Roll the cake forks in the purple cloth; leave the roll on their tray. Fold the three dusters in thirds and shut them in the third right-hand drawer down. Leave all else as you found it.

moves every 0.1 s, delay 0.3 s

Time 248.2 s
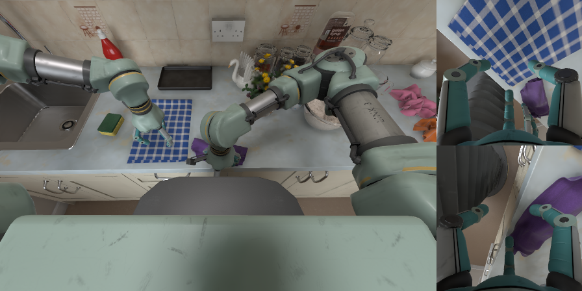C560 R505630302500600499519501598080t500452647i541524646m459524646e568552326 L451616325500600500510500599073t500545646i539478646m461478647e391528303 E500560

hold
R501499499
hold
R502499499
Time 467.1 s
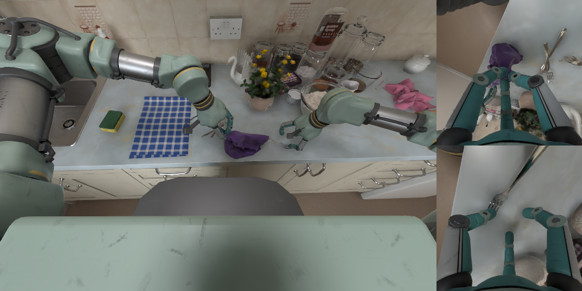C560 R577633337486597520501480598053t500466646i530517647m470518647e636561279 L507611329538593499416535541001t500503646i511496648m498489642e418538321 E500560

L493497498501502501500
Rt500494502 L493498498
L493497499
L492497499500501500500
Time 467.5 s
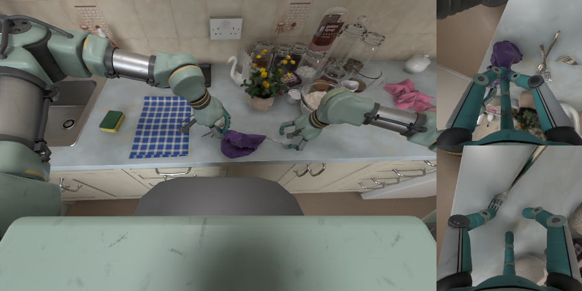C560 R577633337486597520501480598053t500466646i530517647m470518647e636561279 L505611328537593500416534542001t500503646i511496648m498489642e416537320 E500560

L492497498
L493497498500502500500
L493497498
L493497498501502501500
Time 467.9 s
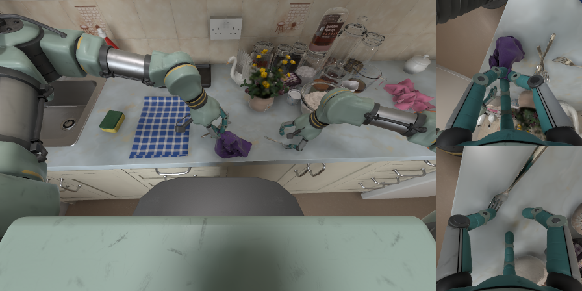C560 R577633337486597520501480598053t500466646i530517647m470518647e636561279 L502610328537593500416533544001t500503646i511496648m498489642e414537319 E500560

L493497498
L493497498501501501500
L493497499
L493497499501501500500
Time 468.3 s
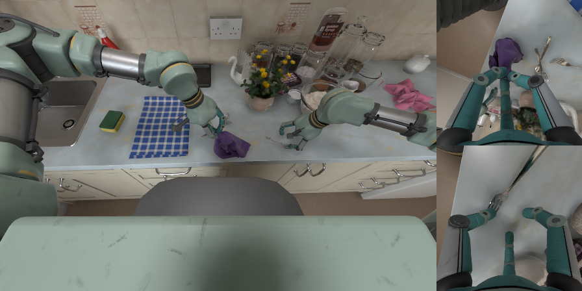C560 R577633337486597520501480598053t500466646i530517647m470518647e636561279 L500609328536593500417532546001t500503645i511496648m498489642e412536318 E500560

L493497499
L493497498501502501500
L492498498
L493498498
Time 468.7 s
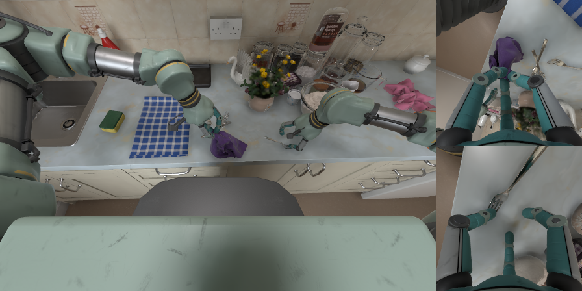C560 R577633337486597520501480598053t500466646i530517647m470518647e636561279 L498609328536593500417532547002t500503645i511496648m498489642e410535317 E500560

L493497498500501500500
L493497499
L493497499501502500500
L493497499
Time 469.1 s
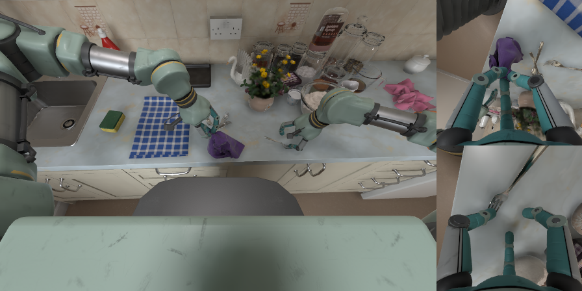C560 R577633337486597520501480598053t500466646i530517647m470518647e636561279 L495608327535594500418531548002t500503645i511496648m498489642e408535316 E500560

L495497498
hold
hold
Rt500494501
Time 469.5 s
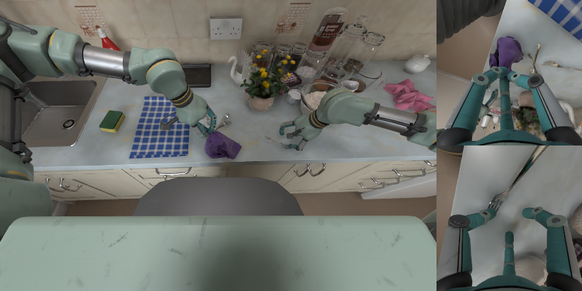C560 R577633337486597520501480598053t500466646i530517647m470518647e636561279 L493607327535594500419530550002t500503645i511496648m498489642e406534315 E500560

hold
hold
hold
Rt500495502
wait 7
Rt500494503
hold
hold
Rt500494502
hold
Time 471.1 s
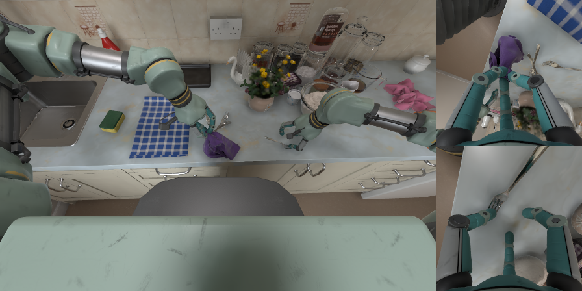C560 R577633337486597520501480598053t500466647i530517647m470518647e636561279 L493607327535594500419530550002t500503645i512496648m499488642e406534315 E500560

hold
R501503499t500494501
R501501499
R501499499
R501497498
R500495498
R500494498
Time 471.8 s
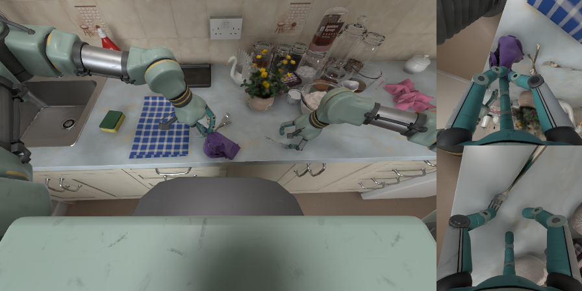C560 R577633337486597520501480598054t500465647i530517647m470518647e636561279 L493607327535594500419530550002t500503645i512496648m499488642e405534315 E500560

R499493498
R499493499t500500499 L499499499
R499494499t500501499
Rt500502499
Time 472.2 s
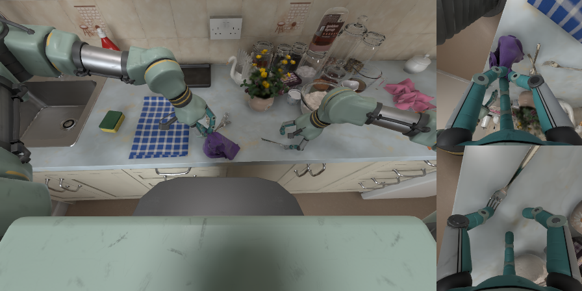C560 R577631336487597521501479598056t500461648i530517647m470518647e636560278 L493607327535594500419530550002t500503645i512496648m499488642e405534314 E500560

Rt500503500
Rt500503500
hold
hold
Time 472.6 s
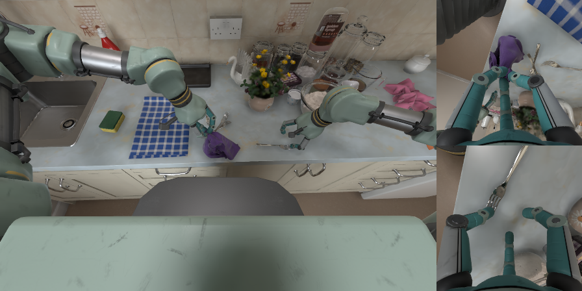C560 R577630336486597521501479598054t500464647i530517647m470518647e637560278 L493607327535594500419530550002t500503645i512496648m499488642e405534314 E500560

R499494499 L495493498501502501500
R498488499 L492486498501503501500
R498479499 L486475498502506502500e493480493
R496475499 L483469497503508502500e490476490
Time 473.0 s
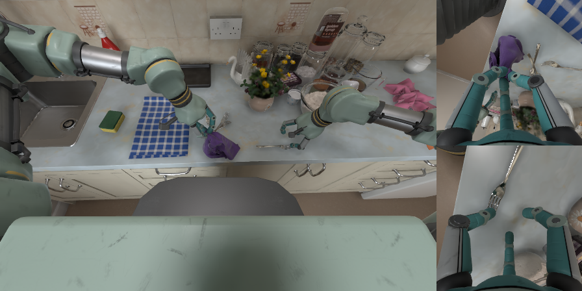C560 R577630336486597521501479598054t500465647i530517647m470518647e637559278 L492606327534594500419530551002t500503645i512496648m499488642e405534314 E500560

R490477501499497499500 L479464497504509502500e486472486
R482483502498494497500 L478465497503510502500
R475490504497490496500 L475468500503510502500
R471492505496489496500 L472473503503511503500
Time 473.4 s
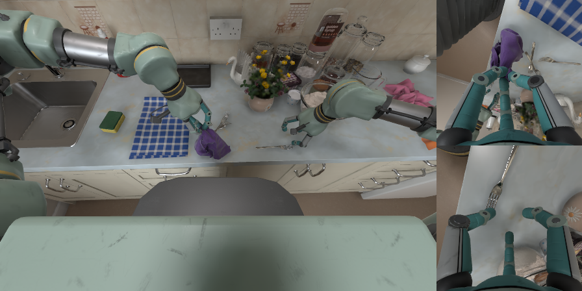C560 R575623337487597520499480598054t500465647i530517647m470518647e637557279 L487597326532595500423526559002t500503645i511496648m499488642e401526311 E500560

R470494506496488496500 L467479507504512503500
R470494505496488496500 L464484509504513503500
R471494505496488496500 L463486510504514502500
R471494504496488496500 L462487510504514503500
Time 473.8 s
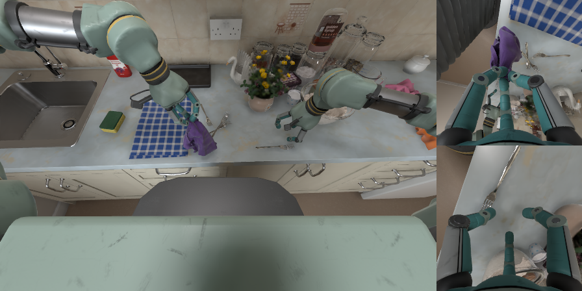C560 R567621338489598515488484598054t500465647i530517647m470518647e631556289 L478589327529596500430521568002t500503645i511496648m499488642e395520305 E500560

R471494505496489495500 L462487510503514503500
R471495505497489495500 L462487511503514503500
R471495505497489496500 L462487511504514503500
R471495505496488496500 L463487511504514503500
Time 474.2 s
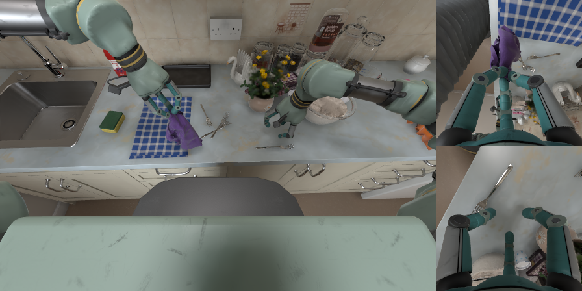C560 R557619340492599509473489596054t500465647i530517647m470518647e622555299 L465584331526596500442516580002t500503645i511496648m499488642e388518298 E500560

R471494504496488496500 L463487510504514503500
R472494505496488496500 L464487510504514503500
R476495504497490497500 L469489508503512503500
R482496502498493497500 L476491506503509502500
